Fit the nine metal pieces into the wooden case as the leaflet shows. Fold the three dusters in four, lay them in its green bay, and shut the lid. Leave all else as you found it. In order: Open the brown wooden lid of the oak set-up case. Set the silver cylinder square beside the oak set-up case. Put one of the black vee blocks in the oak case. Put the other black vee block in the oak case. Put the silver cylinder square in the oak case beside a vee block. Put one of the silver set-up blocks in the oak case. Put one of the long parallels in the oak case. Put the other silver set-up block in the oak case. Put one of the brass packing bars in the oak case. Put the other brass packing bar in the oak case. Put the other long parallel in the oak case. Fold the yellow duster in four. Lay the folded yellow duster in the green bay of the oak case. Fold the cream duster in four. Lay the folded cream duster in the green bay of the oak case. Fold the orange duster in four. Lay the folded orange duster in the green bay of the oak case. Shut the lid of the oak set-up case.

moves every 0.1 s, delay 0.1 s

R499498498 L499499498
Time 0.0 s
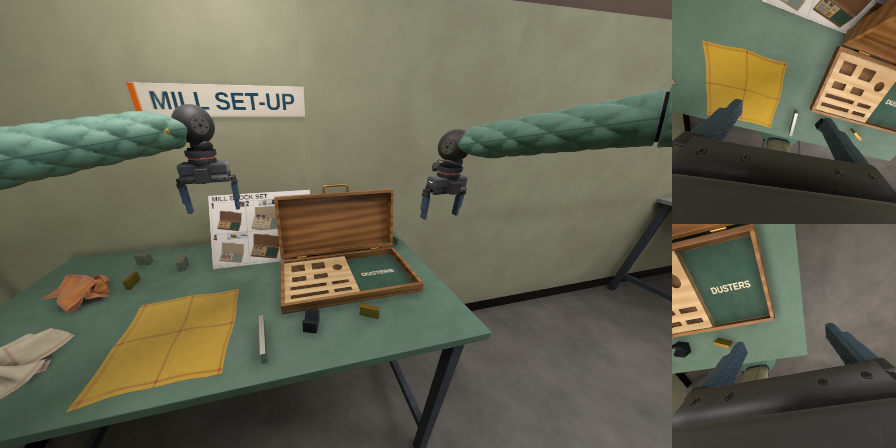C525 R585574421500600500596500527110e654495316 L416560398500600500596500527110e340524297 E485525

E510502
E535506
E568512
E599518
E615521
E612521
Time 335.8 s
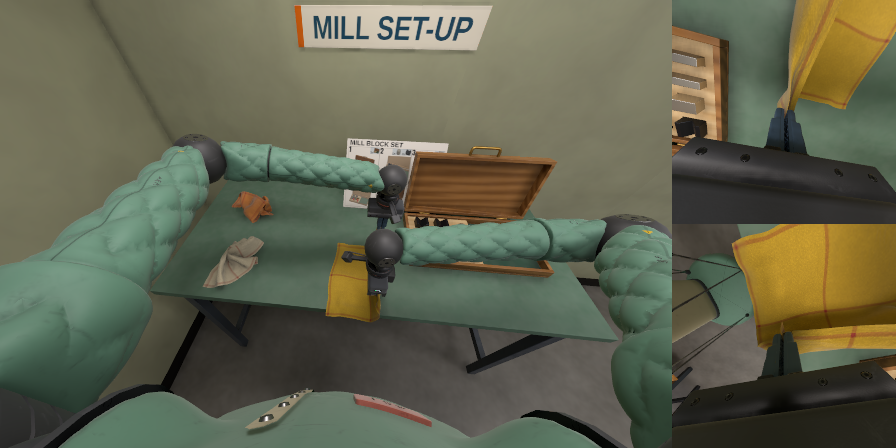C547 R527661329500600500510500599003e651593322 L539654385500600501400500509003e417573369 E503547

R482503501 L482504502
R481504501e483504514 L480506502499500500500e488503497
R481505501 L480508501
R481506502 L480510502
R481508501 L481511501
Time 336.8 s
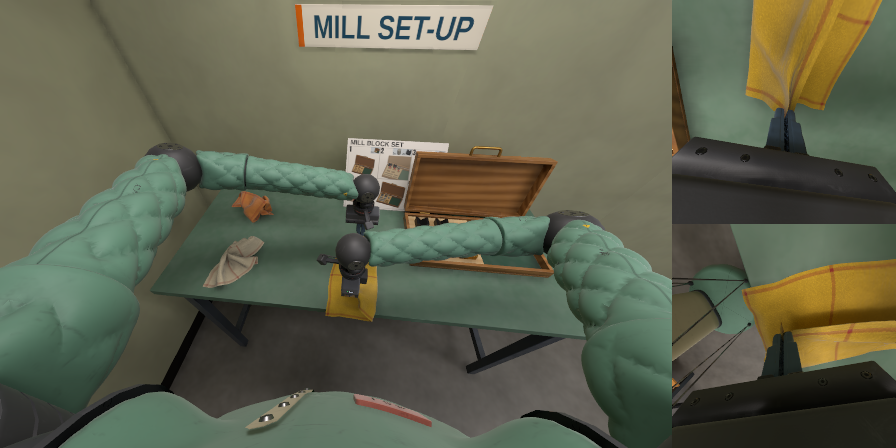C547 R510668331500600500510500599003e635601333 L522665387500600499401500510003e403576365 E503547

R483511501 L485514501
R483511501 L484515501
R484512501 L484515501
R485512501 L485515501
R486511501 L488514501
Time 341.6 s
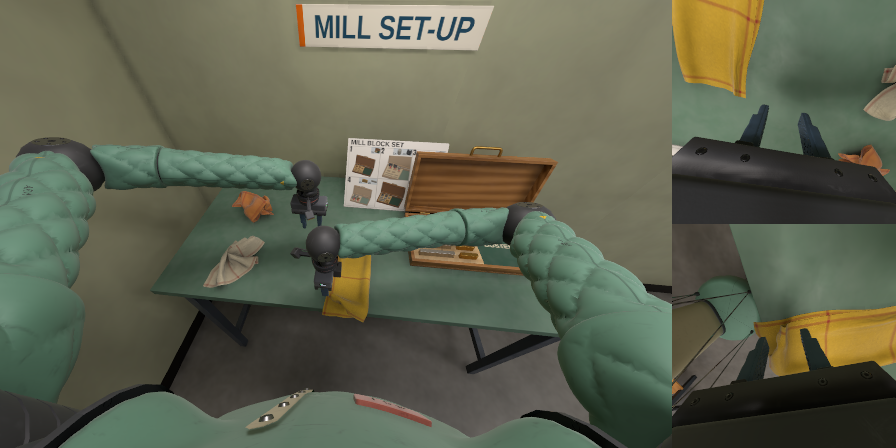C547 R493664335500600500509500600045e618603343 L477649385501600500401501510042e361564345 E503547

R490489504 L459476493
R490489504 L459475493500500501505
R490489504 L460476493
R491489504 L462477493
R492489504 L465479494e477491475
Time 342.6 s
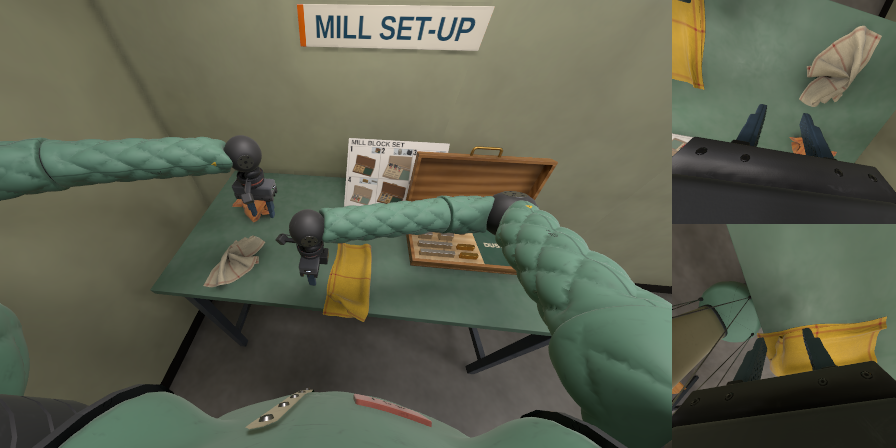C547 R484655340500600500509500600051e609599349 L442630380500600500401500510048e333553319 E503547

L501499499
hold
hold
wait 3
R502499499 L502498499
hold
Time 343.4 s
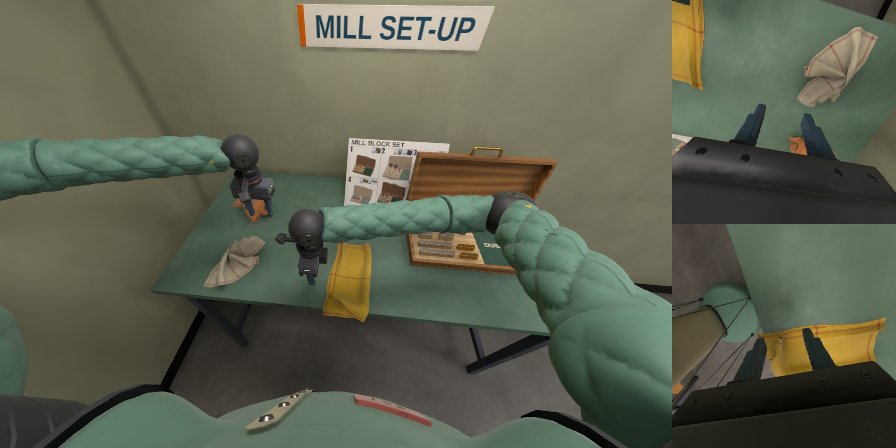C547 R484655340500600501509499600051e609599349 L441629380500600499401500510050e333553318 E503547

hold
hold
hold
B497495500
B492485500
B487474500
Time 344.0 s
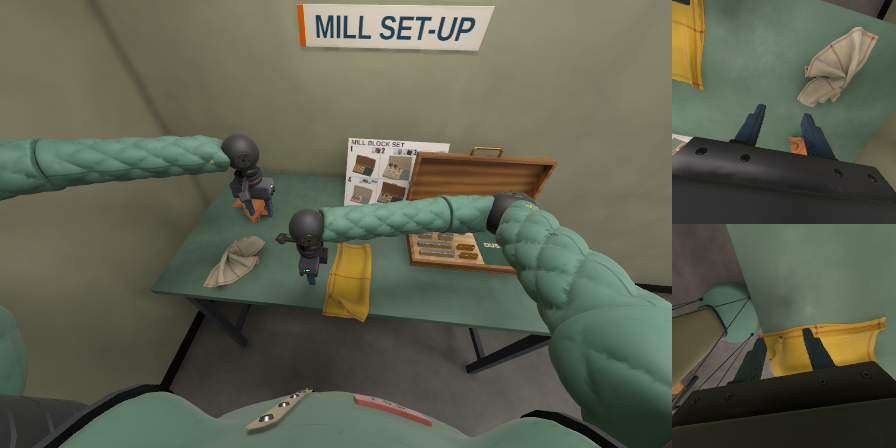C547 R484655340500600500509500600051e610599348 L441630380501600499401501510050e334553318 E503547

B482464500
L506496496 B477455500
B473447501
B470442501
B469440500
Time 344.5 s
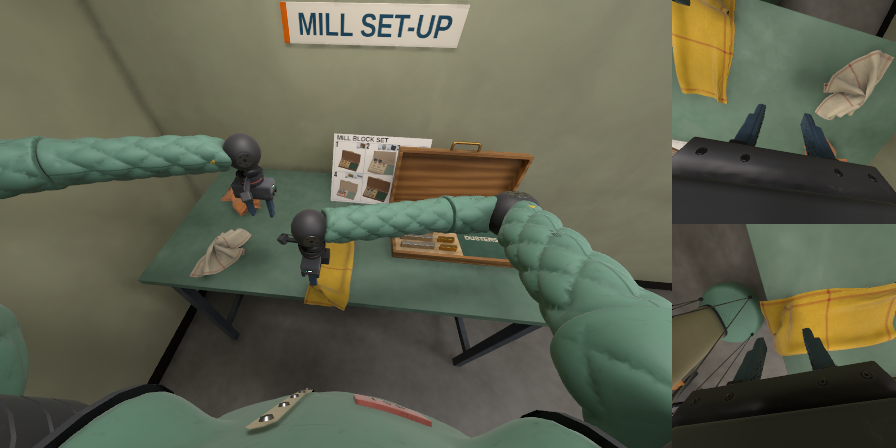C547 R486654339500600501509499600051e612599348 L443629379500600499401500510050e335552318 E503547

B467438499
B468440499
B470443499
B473448500
B477456500
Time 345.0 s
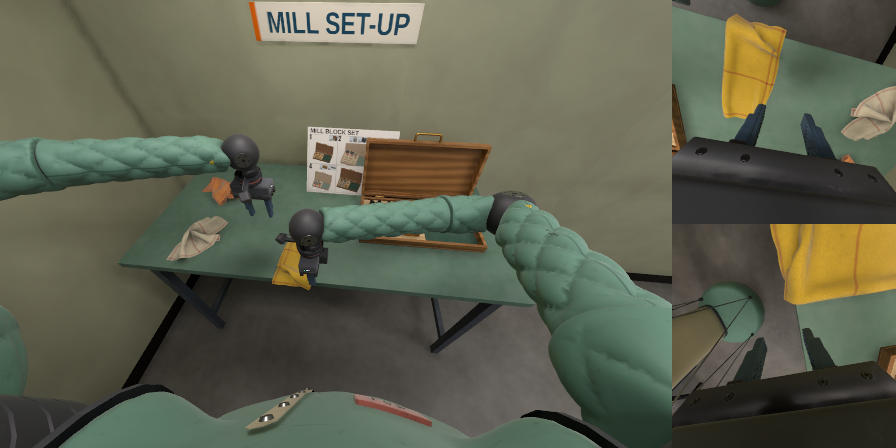C547 R484655340500600501509499600051e609599349 L441629380500600499401500510050e333553319 E503547

B481464500
B487475500
B493486500
hold
hold
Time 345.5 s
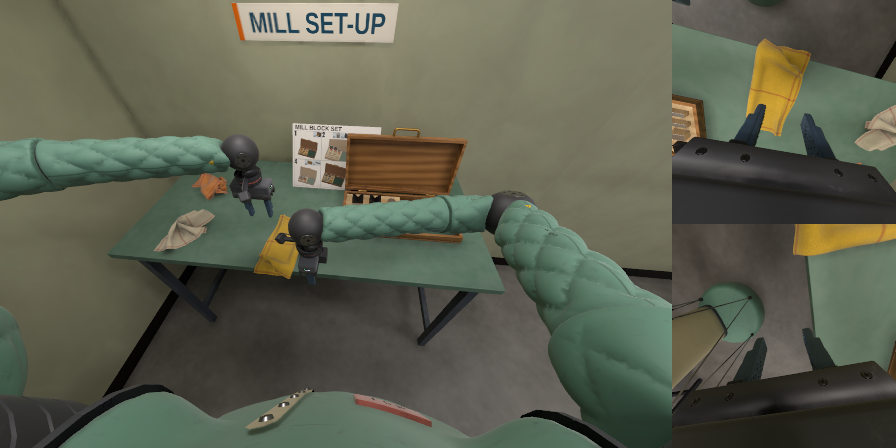C547 R483655341500600501509499600051e607599350 L440629381500600499401500510050e331553319 E503547

hold
hold
hold
hold
hold
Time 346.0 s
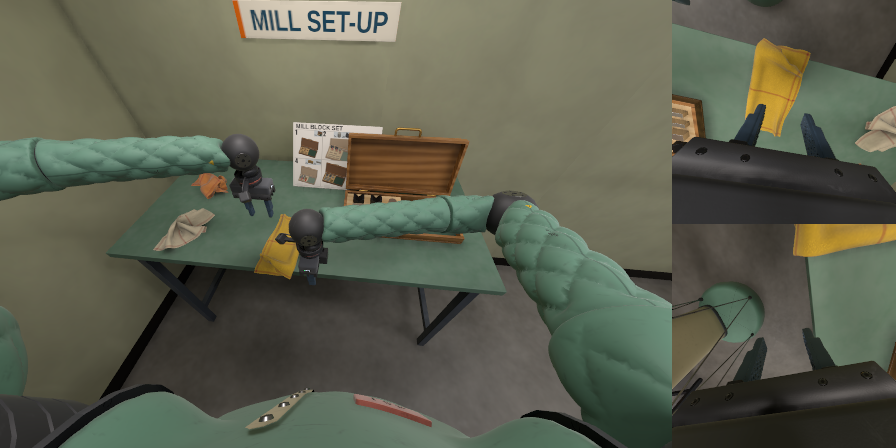C547 R484655340500600500509500600051e610599348 L441629379501600499401501510050e334553318 E503547

hold
hold
hold
R500499499502499500500 L500500498500498500500
R500500499504498501500 L500502497500496500500
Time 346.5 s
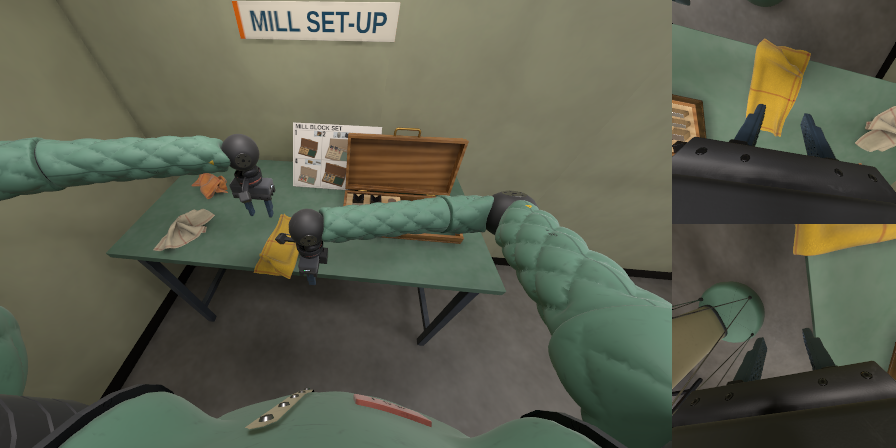C547 R484655340500600500509500600051e609599349 L441629380500600499401501510050e333553318 E503547

R499501499507496501500 L499505497500492500500
R498502499509495502500 L498507497500490500497
R496503499512494502500 L497509496500487500500
R495504500513494502500 L496511496500486501500
R494504500514493502500 L496512496501485501500
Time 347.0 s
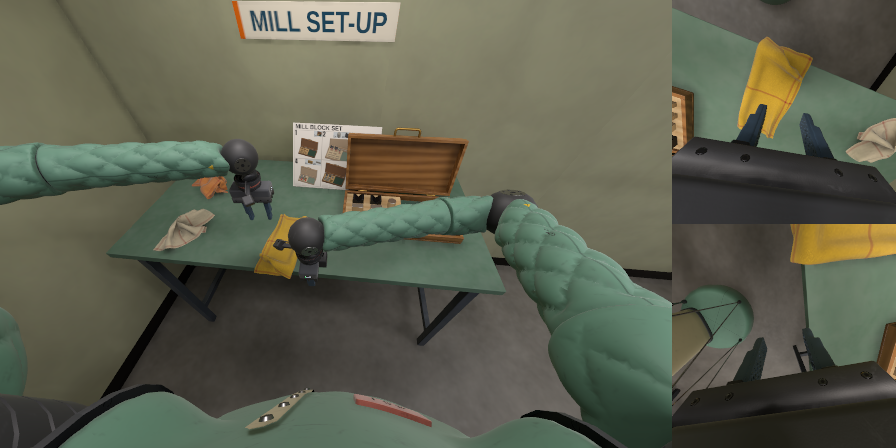C547 R483656340497599514502486599051e608598349 L440633379501600499400501496047e332555317 E503547

R494503499514493502500 L496512496501484500500
R495503499515493502500 L496512496500484500500
R495503499515493502500 L496512496500484500500e500505500
R494503499514492502500 L497512496500484500500
R494503499514492502500 L496512496500484500497
